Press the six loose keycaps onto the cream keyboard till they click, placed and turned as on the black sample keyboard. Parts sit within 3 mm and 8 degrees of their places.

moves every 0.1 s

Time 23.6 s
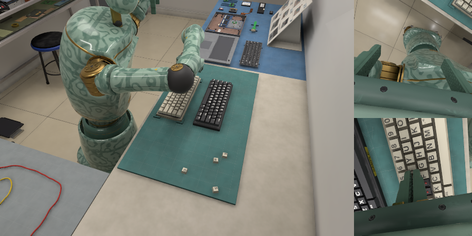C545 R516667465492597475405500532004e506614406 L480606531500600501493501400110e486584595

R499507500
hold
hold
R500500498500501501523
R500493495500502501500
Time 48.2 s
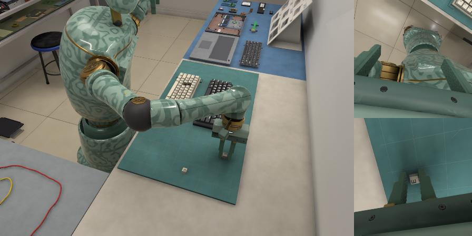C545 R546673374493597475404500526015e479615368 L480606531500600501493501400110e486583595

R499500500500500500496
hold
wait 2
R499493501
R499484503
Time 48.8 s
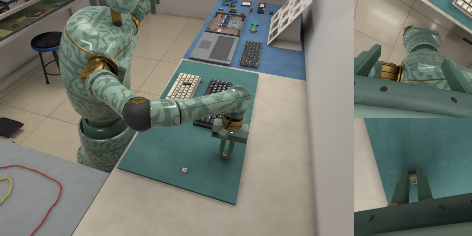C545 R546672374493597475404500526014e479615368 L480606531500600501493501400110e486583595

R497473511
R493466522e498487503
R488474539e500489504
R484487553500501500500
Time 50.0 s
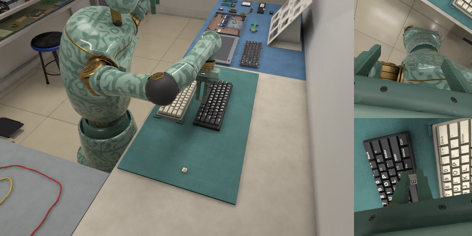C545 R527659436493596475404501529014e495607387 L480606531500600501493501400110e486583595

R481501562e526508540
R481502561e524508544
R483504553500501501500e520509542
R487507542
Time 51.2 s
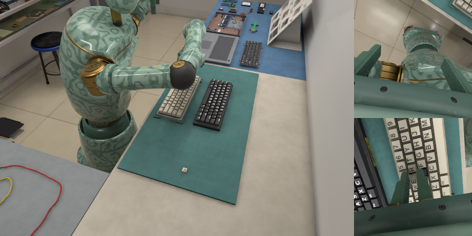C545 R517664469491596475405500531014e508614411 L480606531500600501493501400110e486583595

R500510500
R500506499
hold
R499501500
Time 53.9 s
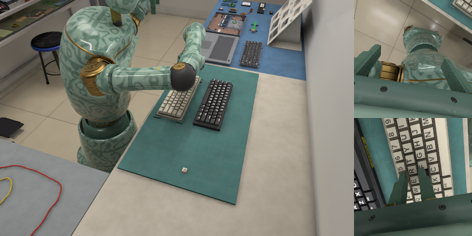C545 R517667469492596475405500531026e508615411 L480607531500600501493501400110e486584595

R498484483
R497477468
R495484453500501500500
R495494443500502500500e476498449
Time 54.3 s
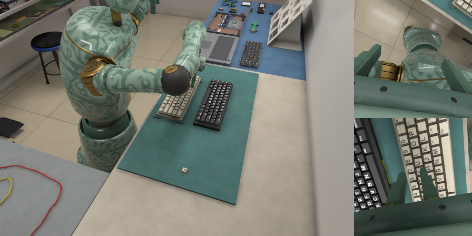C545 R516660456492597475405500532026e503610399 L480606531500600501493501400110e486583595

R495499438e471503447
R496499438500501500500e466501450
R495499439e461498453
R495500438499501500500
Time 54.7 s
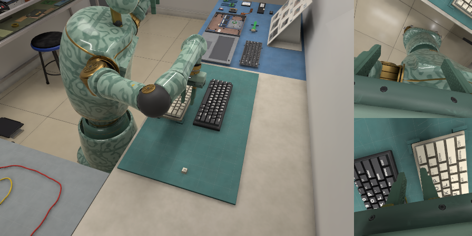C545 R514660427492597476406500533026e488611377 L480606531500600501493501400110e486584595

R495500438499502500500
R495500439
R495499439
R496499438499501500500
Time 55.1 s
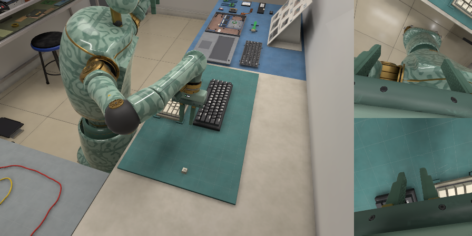C545 R513660400491597476406500535026e469612362 L480606531500600501493501400110e486584595

R496500438499502500500
R496500439
R495501438499501500500
R496502441499501500500
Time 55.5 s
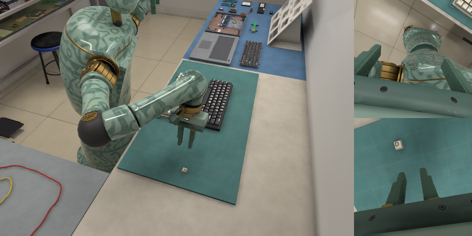C545 R511661373491597477407500537026e453616355 L480606531500600501493501400110e486583595

R496507449
R497512461499501500500
R498512475
R499510488
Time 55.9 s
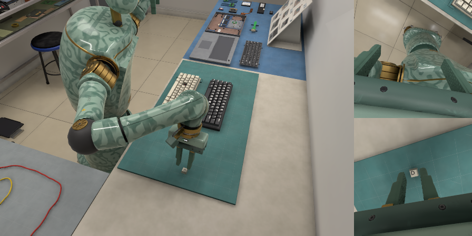C545 R510665359490597477408500538026e446621352 L480606531500600501493501400110e486583595

R500506496
hold
hold
hold
R499508499500499500500
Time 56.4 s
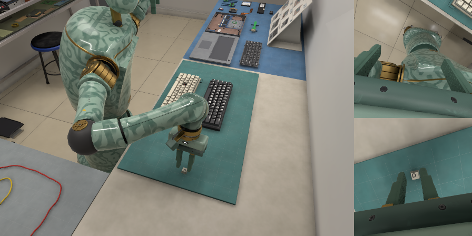C545 R510666358490597476408500538026e445621352 L480606531500600501493501400110e486583595

R499516499
R499515499500499500500
R499509500
R499504500
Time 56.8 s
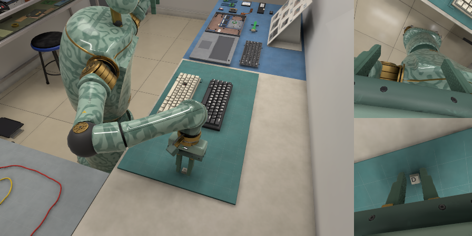C545 R510672358490597476407500537026e445623352 L480606531500600501493501400110e486583595

hold
hold
R500499500500500500486
hold
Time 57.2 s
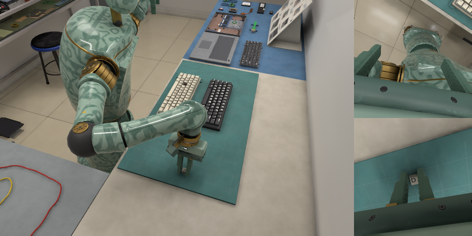C545 R510672358490597476407500537015e445623352 L480606531500600501493501400110e486583595

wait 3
R499500500500500500497
hold
hold
R499493501
R499485503500499500500
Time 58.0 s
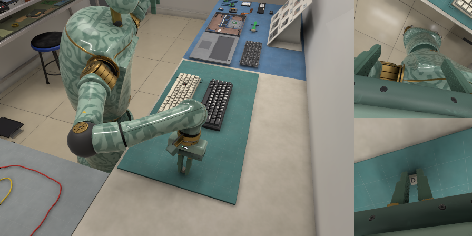C545 R510671358491597476407500536015e445623352 L480606531500600501493501400110e486583595

R500474512500495500500
R501468523500490500500
R502475540500483500500
R503487554500478500500
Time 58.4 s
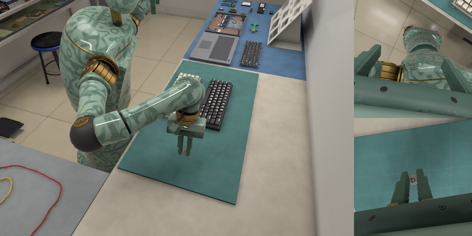C545 R511660371496597474402500518015e447619353 L480606531500600501493501400110e486583595

R503495561499475500500
R503499563500474500500
R503500563501474500500
R504500564501473500500e535484517
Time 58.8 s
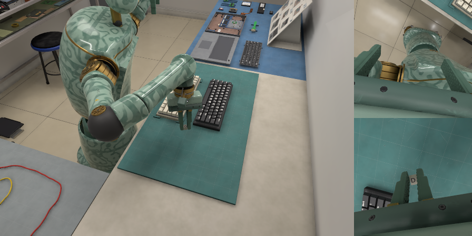C545 R512659398506596474402500479015e459613357 L480606531500600501493501400110e486583595

R504500564500473500500
R503500564501474500500
R503500565501474500500
R503500565501474500500
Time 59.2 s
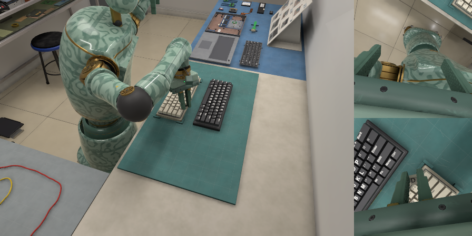C545 R514659426515596477417500444015e477606368 L480606531500600501493501400110e486583595

R503500566501473500500
R503500567501473500500
R503500566501474501500
R503501564501474501500
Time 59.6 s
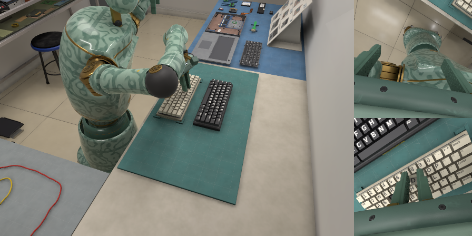C545 R515659454522596484445499416015e494602387 L480606531500600501493501400110e486583595

R502504555501478500500
R501507544502482500500
R501508528502488500500
R501508516501494500500
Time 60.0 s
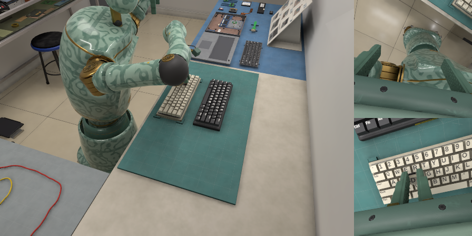C545 R515662469524597490465499406015e501603402 L480606531500600501493501400110e486583595

R500505507501498500500
hold
hold
hold
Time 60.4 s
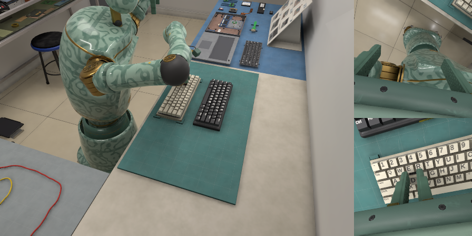C545 R515663471524597491467500406015e502604403 L480606531500600501493501400110e486583595

R500505500
R501510500
R501509500
R500505500500499499500
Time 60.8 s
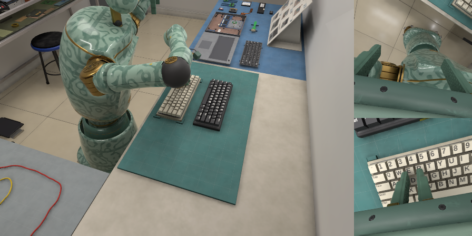C545 R516667471524597491467500406015e503605403 L480606531500600501493501400110e486583595

R499502500
R499500500500500500500
hold
hold
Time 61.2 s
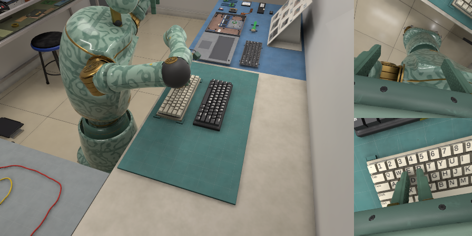C545 R516667471525597492467500405015e503606403 L480606531500600501493501400110e486583595

R500500500500500500520
hold
hold
hold
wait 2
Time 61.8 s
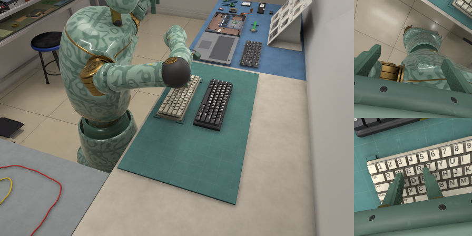C545 R516667471524597492467500405035e503606403 L480606531500600501493501400110e486583595

R498493500500500500472
R498488500
R498492500
R499501500
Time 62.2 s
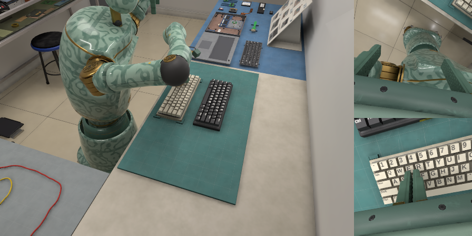C545 R515664471524597492467500406003e502604403 L480606531500600501493501400110e486583595

R500506500
R500507500
R499507500
R499506500
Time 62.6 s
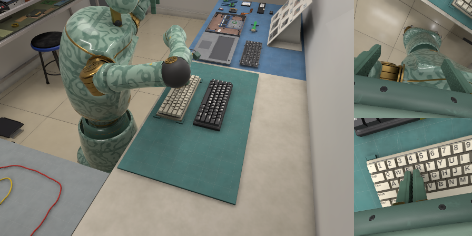C545 R515667471525597492467500405003e503606403 L480606531500600501493501400110e486583595

R499505500
R500506500
hold
hold
R499499499500500500540
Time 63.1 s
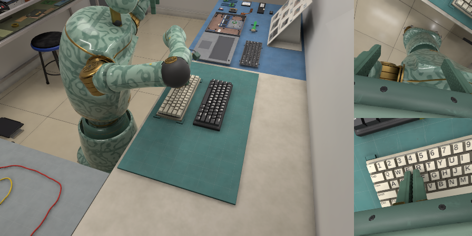C545 R515667471525597491467500405003e503606403 L480606531500600501493501400110e486583595

R498492498500500500540
R493477493500500500540e493489492
R488465487500500500519e487482484
R481460478e481481478
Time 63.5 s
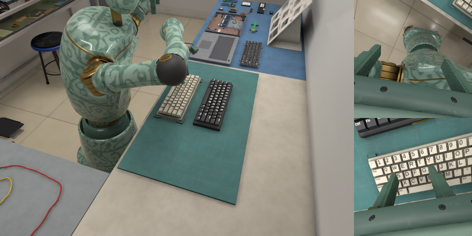C545 R513659468525597492467500405055e500601400 L480606531500600501493501400110e486584595

R476460472e476480473
R477466473
R481474478
R486482485
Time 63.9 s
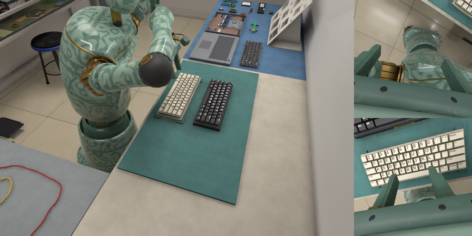C545 R503643456525596492467500405055e490594389 L480606531500600501493501400110e486584595

R491489490
R496495495
R499498499500500500500
R499499500
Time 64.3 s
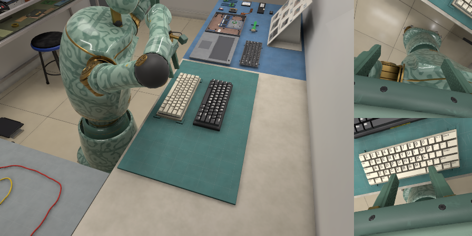C545 R502641455525597492467500406055e488593386 L480606531500600501493501400110e486584595

hold
hold
hold
hold
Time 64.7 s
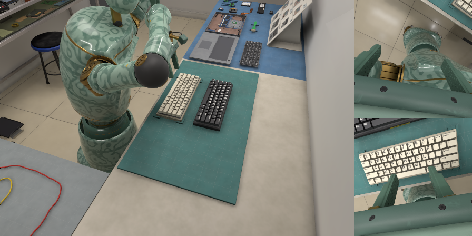C545 R502641455525597492467500406055e487593386 L480606531500600501493501400110e486583595

hold
hold
hold
hold
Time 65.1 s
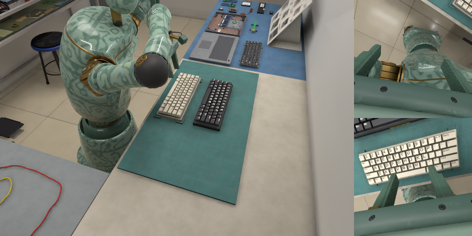C545 R502641455525597492467500406055e487593386 L480606531500600501493501400110e486583595

done
